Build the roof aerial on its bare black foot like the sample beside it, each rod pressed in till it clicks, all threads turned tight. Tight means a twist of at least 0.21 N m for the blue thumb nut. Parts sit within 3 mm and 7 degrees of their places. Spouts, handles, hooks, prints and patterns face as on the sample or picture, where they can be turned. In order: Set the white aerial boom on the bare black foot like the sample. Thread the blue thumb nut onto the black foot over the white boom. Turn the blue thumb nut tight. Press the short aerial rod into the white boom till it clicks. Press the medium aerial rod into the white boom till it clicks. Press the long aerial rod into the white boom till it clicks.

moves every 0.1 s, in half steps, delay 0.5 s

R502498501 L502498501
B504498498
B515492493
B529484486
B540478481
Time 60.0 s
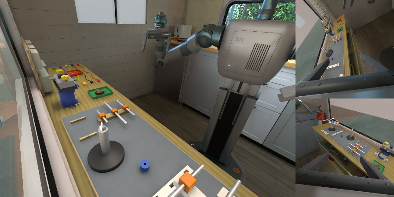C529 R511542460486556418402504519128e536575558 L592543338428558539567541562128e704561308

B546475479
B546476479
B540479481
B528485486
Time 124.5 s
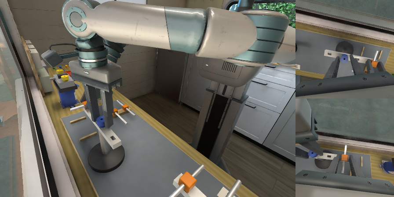C529 R448569357458584465436500577037e457503463 L469569335501600500414500550043e554507333

R532498525499458502500 L528472459482536515500
R532504529497456501500e499510563 L528482459484536518500
R532510531497456501500e499514567 L527490456486536518500
R530518537497456501500 L527496454488536519500
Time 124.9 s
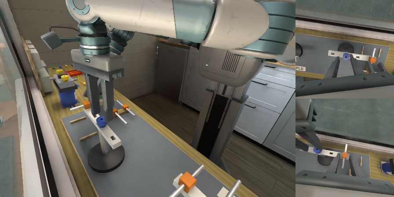C529 R451564360460583460430501571037e457502469 L470562333497600496418500557043e557502329

R529526541497458501500 L527498454487536521500
R528536549499458502500 L529500455489536522500
R526542555497456501500 L531502455491536522500
R527548559498456499500 L536500455491536520500
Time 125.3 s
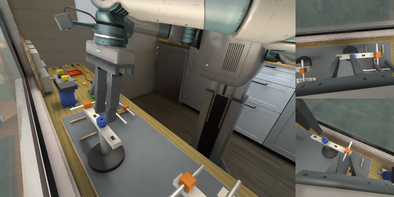C529 R457564364471582451414500551037e456504480 L474557326486598486433501574043e568498318

R525550561498456499500 L536500455493536521500
R525550559497456501500 L538496455493536523500
R524546556497456501500 L539496456495536522500
R525542552497456501500e513520544 L542496455497538522500
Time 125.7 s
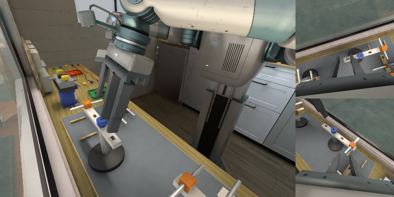C529 R461569372484581444404499526037e456508493 L479557317470594483451500587043e582499306

R524538550498456499500 L541492457500538521500
R523534547498456499500 L543494459500536521500
R523532545498456499500 L536494466500530519500
R524530543497456501500 L527496475500522513500
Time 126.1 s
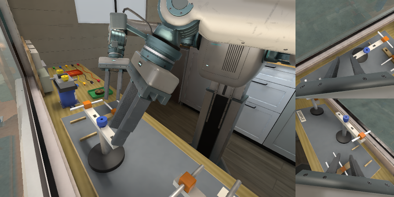C529 R465578383500580440400499499037e459514507 L485557309454588487473500596043e598504295

R522528543497458501500 L518494485499514508500
R521524538497460501500 L511496493
R519520533498466499500
R515514526498474499500
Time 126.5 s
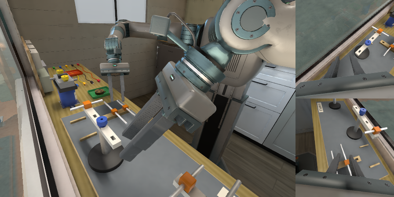C529 R469586392517579441404499472037e461518516 L492556301441581498496499600043e615511288

R511510518500482500500
R508504509500490500500
hold
hold
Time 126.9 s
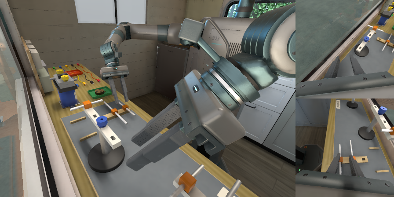C529 R473591400531578446415498448037e462522519 L495555297436577505507500600043e623514286

hold
R503502499
R504506499
R508512496
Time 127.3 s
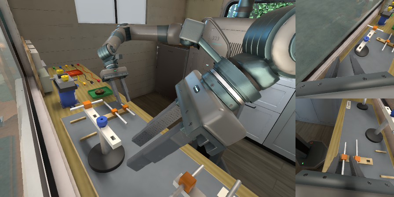C529 R475593403538578450422498437037e462523519 L495556297436577505507500600043e623514286

R509518492500498500500
R509522490
R509524490
R508518494e494502481
R507512498
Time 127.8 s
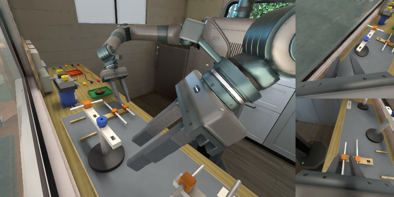C529 R475594403539578450423498437037e462524519 L495555297436577505507500600043e623514286

hold
hold
hold
R502498501502500501463
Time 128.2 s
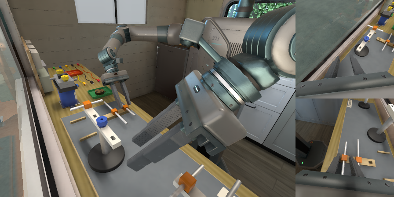C529 R476597402539578451423498436037e462525517 L495556297436577505507500600043e623514286

L502498501
R503498499
hold
hold
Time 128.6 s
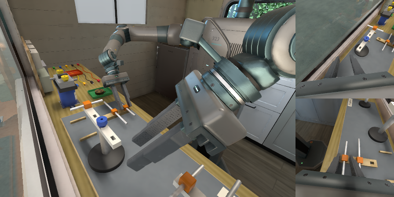C529 R477600401539578451423498436037e461525516 L496555297436577505507500600043e623515286

hold
R502486501
R503472499
R500462494500506500500
R500460487500512500500
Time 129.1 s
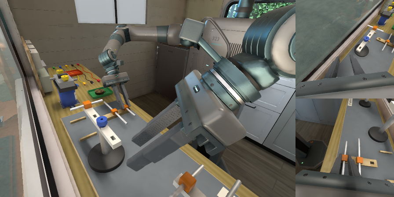C529 R477600401539578451423499436023e461525516 L495555297436577505507500600043e623515286

R495458475500524500500
R492454466498532499500
R491454457500540500500
R490454455500542500500
R491452451500544500500
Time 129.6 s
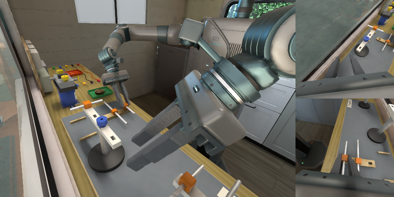C529 R477596401539578451423498437023e461524516 L495555297436577505507500600043e623515286

R492450447498544499500
R495448444498544499500e488464454
R496448440498544499500e486464447
R500446435500544500500
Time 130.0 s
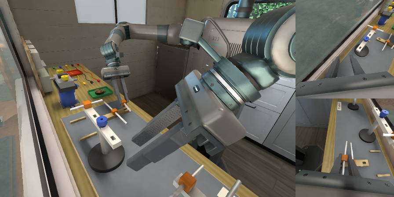C529 R475589395529578445412499452023e461520516 L495555297436577505507500600043e623515286

R501446431500544500500
R499450430500544500500
R493460432500544500500
R486470439500544500500
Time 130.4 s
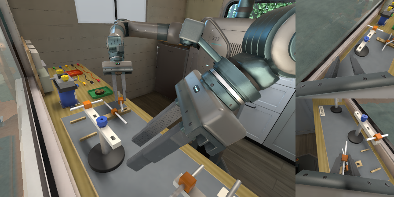C529 R473580386513578439403499477023e460516511 L495555297436577505507500600043e623515286

R482476444498544499500
R479480447498544499500e497486411
R477484448498544499500e501482412
R474486450498544499500
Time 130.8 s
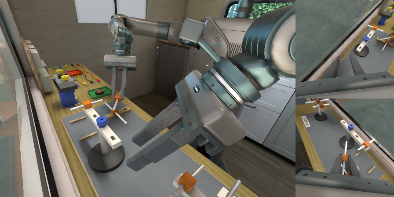C529 R473572375499578438400499501023e457509498 L495556297436577505507500600043e623515286

R474490452500544500500
R471490453500544500500
R472492455500544500500
R473494460499540502500
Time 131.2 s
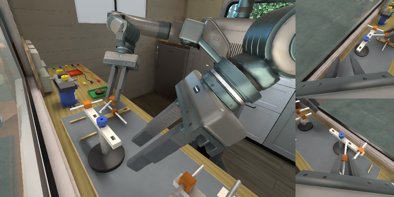C529 R469567362480578441405500531023e455506483 L495555297436577505507500600043e623514286

R476496465499534502500
R481496475499528502500
R487498483498520499500
R492498491498512499500
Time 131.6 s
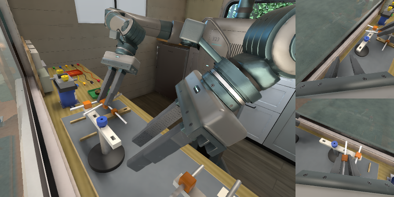C529 R465565354467578447415500553023e457504467 L496556297436577505507500600043e623515286

hold
hold
hold
hold
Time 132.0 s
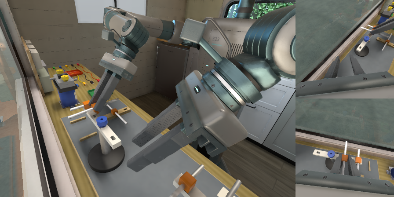C529 R459564346454578458432500573023e459503453 L496556297436577505507500600043e623515286

hold
R501500503502500501500
R499502504
R501506504
R501510503e499504497
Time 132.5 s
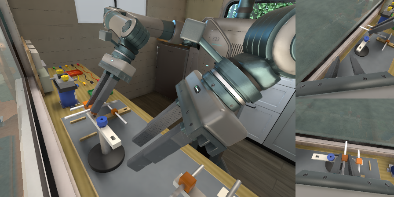C529 R458564344452578460436501577023e460503451 L496555297436577505507500600043e623515286

R501514503499500502500e499508496
R501516503e500510494
R501520503500500500500e499514496
R502520501
R501522503501500496500
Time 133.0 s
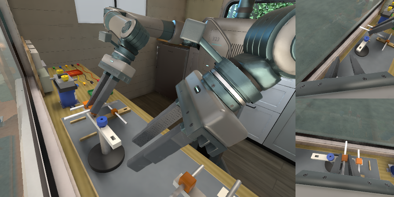C529 R458565345452578460436500577023e460504451 L496556297436577505507500600043e623515286

R503526503503500497500
R503534503504500495500
R503542503506500494500
R503548503
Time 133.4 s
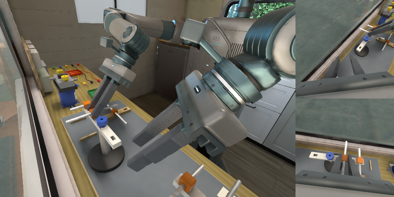C529 R458568345452578460436500577023e460505450 L496556297436577505507500600043e623514286

R501548503
hold
hold
R501538503
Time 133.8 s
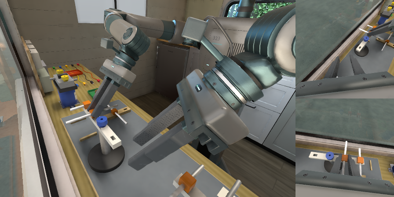C529 R458569345451578460436500577023e460506450 L496555297436577505507500600043e623514286

R501526503504498495500
R501514503503498497500
R501502503503500499500
R501498503500500500500
R501494503
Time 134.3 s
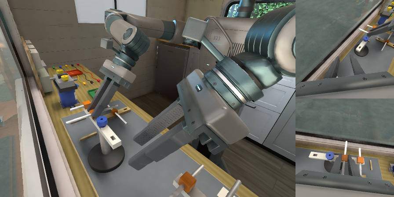C529 R458569345451578460436500577023e460506450 L496555298436577505507500600043e623515286

hold
hold
hold
hold
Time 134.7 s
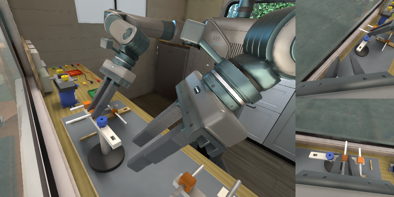C529 R458569345452578460436500577023e460506450 L496556297436577505507500600043e623515286

R501496503
R501496503500500500514
hold
hold
R501502503
